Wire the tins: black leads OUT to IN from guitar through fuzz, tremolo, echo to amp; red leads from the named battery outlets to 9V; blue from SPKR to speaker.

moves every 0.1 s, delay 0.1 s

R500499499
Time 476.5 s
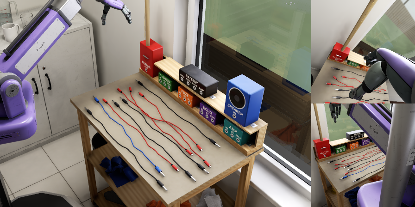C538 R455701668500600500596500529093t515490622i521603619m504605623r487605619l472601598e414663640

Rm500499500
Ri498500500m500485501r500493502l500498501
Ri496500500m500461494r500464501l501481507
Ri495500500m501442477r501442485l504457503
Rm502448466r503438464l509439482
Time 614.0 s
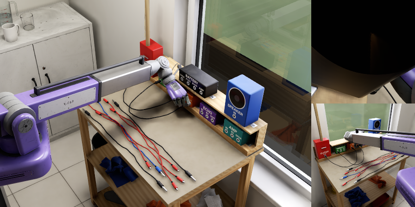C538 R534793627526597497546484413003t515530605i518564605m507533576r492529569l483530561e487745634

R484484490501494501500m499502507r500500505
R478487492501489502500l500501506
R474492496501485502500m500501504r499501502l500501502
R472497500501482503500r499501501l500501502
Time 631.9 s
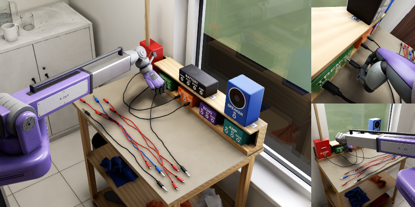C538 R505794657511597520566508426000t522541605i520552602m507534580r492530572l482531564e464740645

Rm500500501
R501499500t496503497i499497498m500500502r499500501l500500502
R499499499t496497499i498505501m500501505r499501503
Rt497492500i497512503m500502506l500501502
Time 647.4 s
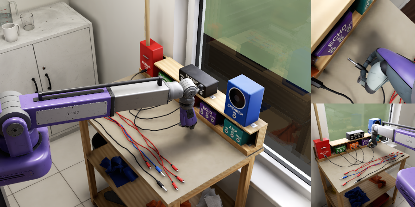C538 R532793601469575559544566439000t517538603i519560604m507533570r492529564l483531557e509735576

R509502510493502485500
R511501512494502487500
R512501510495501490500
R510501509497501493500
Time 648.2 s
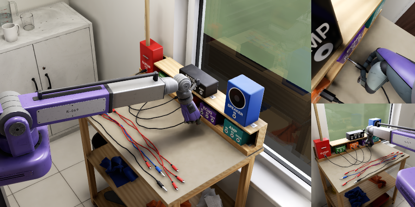C538 R540795607490586551555547431000t517538603i519560604m507533570r492529564l483531557e505737587

hold
hold
R500498499
hold
hold
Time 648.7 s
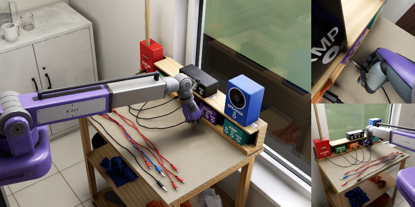C538 R542795608490586550556547431000t518538603i519560604m507533570r492529564l483531557e506737588

Rt505524479i505479485
hold
R499499498
hold
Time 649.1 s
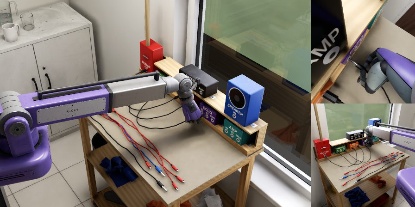C538 R542795608490586550556547431000t518538603i519560604m507533570r492529564l483531557e506737588

hold
hold
R503496500
R507495501
R509495503501500501500
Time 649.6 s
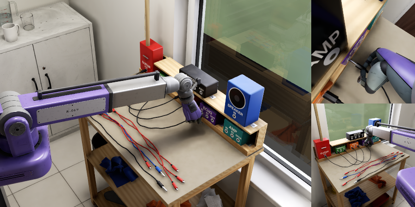C538 R542795608490586550556547431000t518538603i519560604m507533570r492529564l483531557e506737588

R509497504
R508498505500501501500
R508498506499503501500
R508498505499505501500
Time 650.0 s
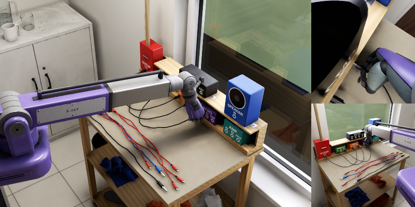C538 R545794610489586550554548431000t517538603i519560604m507533570r492529564l483531557e510736590

R509499506499505501500
R509499506499503501500t506523483i506477481
R508499505
R506499503
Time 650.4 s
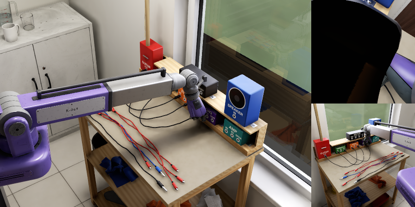C538 R548794612491586550550547427000t515538603i519560604m507533570r492529564l483531557e513736593

hold
R504499502
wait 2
R503499502t504513492i503487492r500500499
R502499501t501500500i500499500r500500501l501500500
Rt500499500i500501500r499500500l499500500
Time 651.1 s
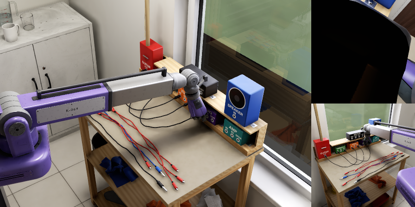C538 R548794612491586550549547427000t514538603i518560605m507533570r492529565l483531557e514736594

R501499500r500500499l499500500
R499499499t500499500i500500499r500500499l501500500
R497499497i500500499l501500500
R496498495t500495500i499503500
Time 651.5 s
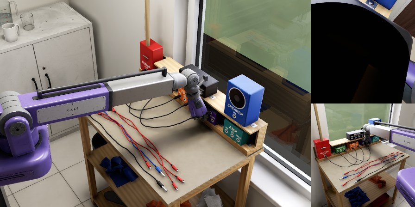C538 R548794612491586550550547427000t514536604i518562605m507533570r492529565l483531557e514735594

R494496493
R494493492
R494491490t502498500i500501500m500501508r500500504l500500502
R492488485499503500500m500501511r499502509l500500509
